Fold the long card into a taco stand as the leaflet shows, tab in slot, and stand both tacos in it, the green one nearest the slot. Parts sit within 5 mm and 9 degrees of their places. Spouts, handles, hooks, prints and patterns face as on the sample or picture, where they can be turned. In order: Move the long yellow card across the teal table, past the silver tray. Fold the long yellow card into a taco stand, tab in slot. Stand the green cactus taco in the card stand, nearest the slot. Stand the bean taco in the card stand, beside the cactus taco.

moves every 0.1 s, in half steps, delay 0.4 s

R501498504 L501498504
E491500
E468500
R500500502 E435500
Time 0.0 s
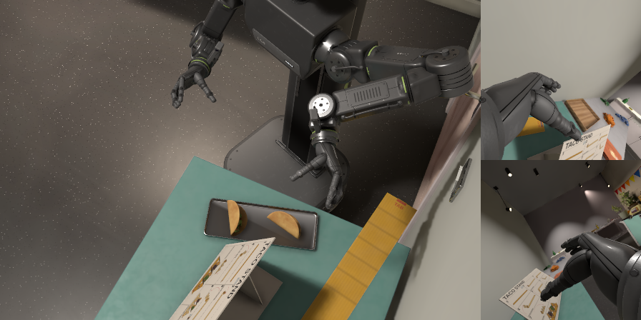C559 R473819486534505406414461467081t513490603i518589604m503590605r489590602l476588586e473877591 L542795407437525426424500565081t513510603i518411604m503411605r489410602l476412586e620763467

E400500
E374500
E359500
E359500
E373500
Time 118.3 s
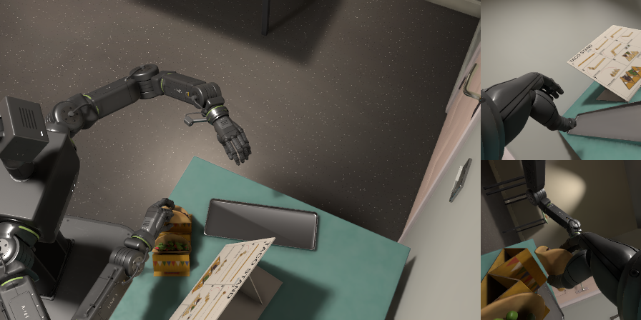C559 R454872427557569545499446584039t513513604i520565605m506564605r491536547l482535543e394846323 L498854462535571439465570562052t513493604i517429605m503429605r490429602l477427592e426876545

R496510505
R498510506497500501500
R499510504497500501500
R499510504
R497512503
R497512501
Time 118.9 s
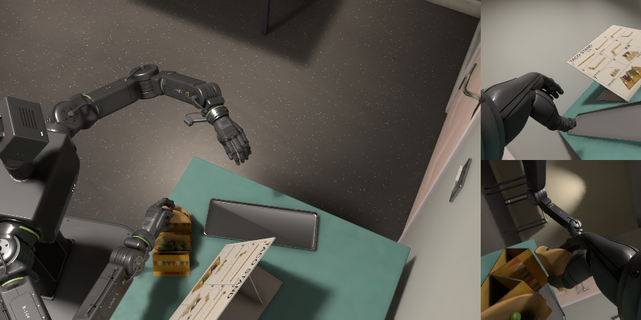C559 R454873427556570544500447584039t513513604i520565605m506564605r491536547l482535543e395847323 L498854462535571439465570562052t513493604i517429605m503429605r490429602l477427592e426876545

R497512501
R497512501
hold
R496504500498500499500
R496500499
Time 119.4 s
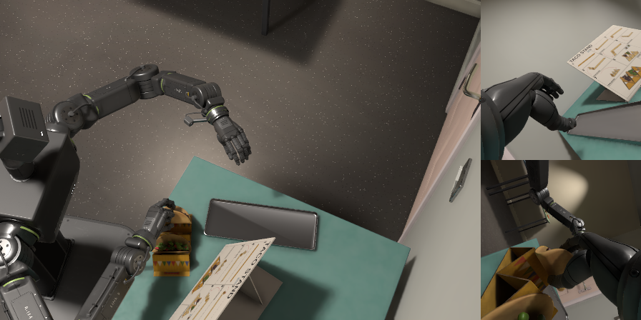C559 R454875428556571544500448585039t513513604i520565605m506564605r491536547l482535543e396849324 L498854462535571439465570562052t513493604i517429605m503429605r490429602l477427592e426876545

hold
hold
hold
Rt500506500i500496500m500497500
Rt501500500i500499500m500499500
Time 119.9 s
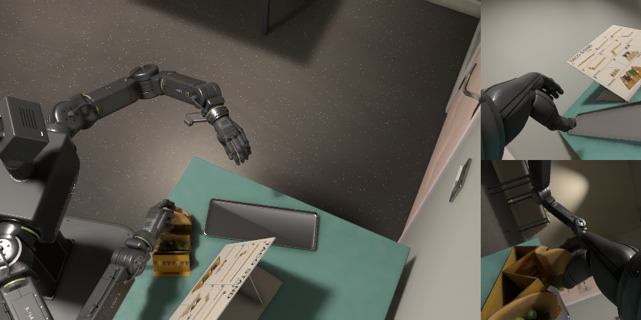C559 R454877428556571543500448585039t513513604i520565605m506564605r491536547l482535543e396851323 L498854462535571439465570562052t513493604i517429605m503429605r490429602l477427592e426876545

Rt500499500i500501500m500501500
Rt500499500i500502500m500502500
Rt500499500i500503500m500503500
Rt500498500i500503500m500503500
Rt500497500i500503500m500503500
Rt500498500
hold
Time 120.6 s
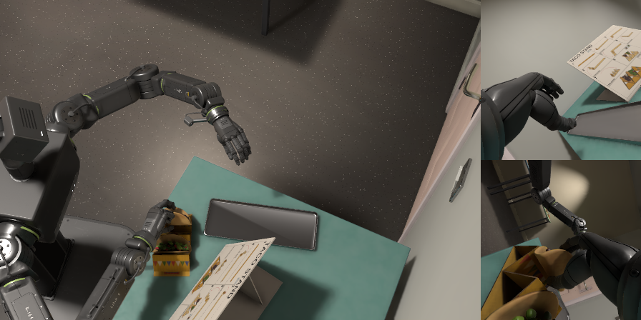C559 R454877428556571543500448586043t513510605i520567605m506565605r491536547l482535543e396850323 L498854462535571439465570562052t513493604i517429605m503429605r490429602l477427592e426876545

hold
hold
R498496499
R499494497
R498488495
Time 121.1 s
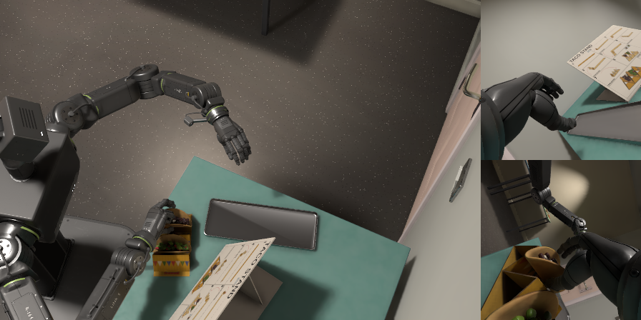C559 R454877428556571543500448586050t513506605i520570605m506569605r491536547l482535543e396850323 L498854462535571439465570562052t513493604i517429605m503429605r490429602l477427592e426876545

R498484493
R497482490
R497478490
R496476488
R499474487
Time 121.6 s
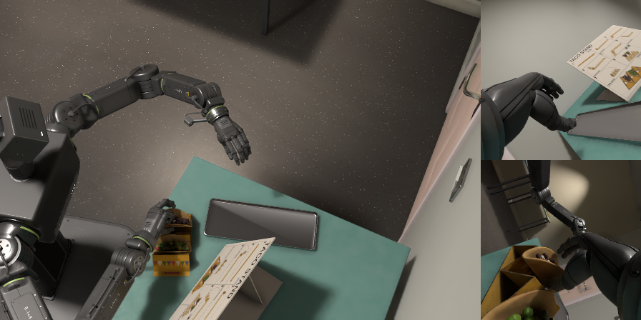C559 R454876427556571543500448585050t513506605i520570605m506569605r491536547l482535543e396849323 L498854462535571439465570562052t513493604i517429605m503429605r490429602l477427592e426876545

R499470487e485460501
R498460489e484476496
R497446492e487490495
R497436497t500501500m500502500r500499501l500499501e493494497
R496430500r500498503l500500502e496492500
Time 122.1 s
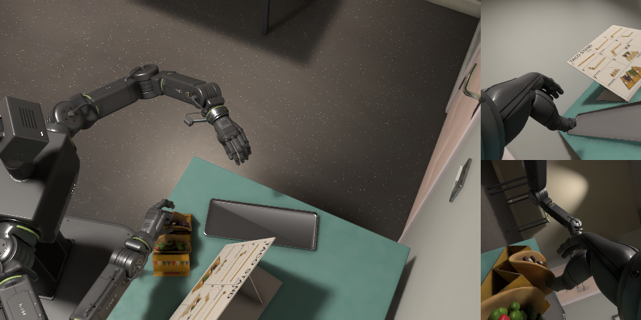C559 R454871425556571543500448585050t513506605i520570605m506569605r491536547l482535543e393841323 L498854462535571439465570562052t513493604i517429605m503429605r490429602l477427592e426876545

R497432501t500501500r500499505l500499503e497490501
R497438501r500499504l501498503e499488504
R497450501l501499504e499490502
R497462501r500500502l500500503e501492503
R497472501r500500502e501494503
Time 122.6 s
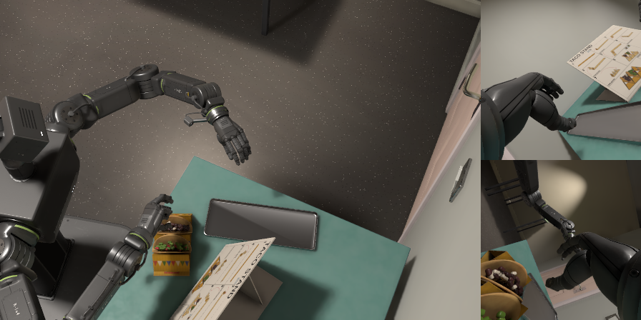C559 R454860423556571543500448586050t513507605i520570605m506571605r492534549l482535544e390837322 L498854462535571439465570562052t513493604i517429605m503429605r490429602l477427592e426876545

Rl500500501e502498501
Rr500500502
R498498499
Rl500500501
hold
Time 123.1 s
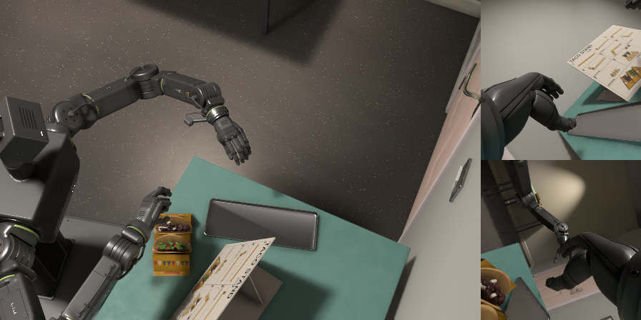C559 R454851424556571543500448586050t513508605i520570605m506571605r492534554l482533549e390835323 L498854462535571439465570562052t513493604i517429605m503429605r490429602l477427592e427876545

hold
hold
hold
hold
hold
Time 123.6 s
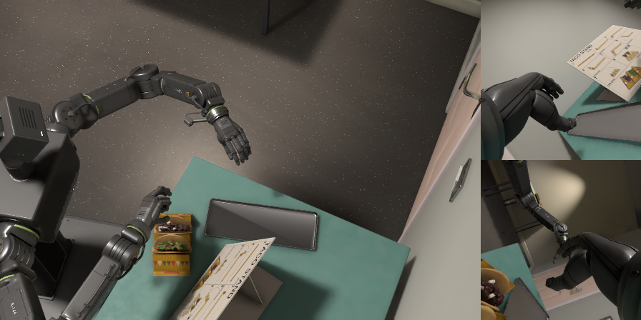C559 R454851424556571543500448586050t513508605i520570605m506571605r492534555l482533550e390835323 L498854462535571439465570562052t513493604i517429605m503429605r490429602l477427592e426876545

hold
hold
hold
hold
hold
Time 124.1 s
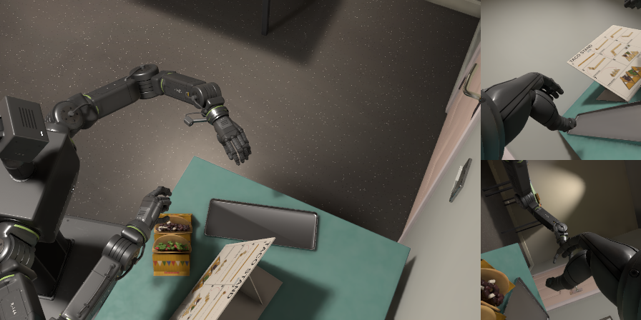C559 R454851424556571543500448586050t513508605i520570605m506571605r492534555l482533550e390835323 L498854462535571439465570562052t513493604i517429605m503429605r490429602l477427592e426876545

done
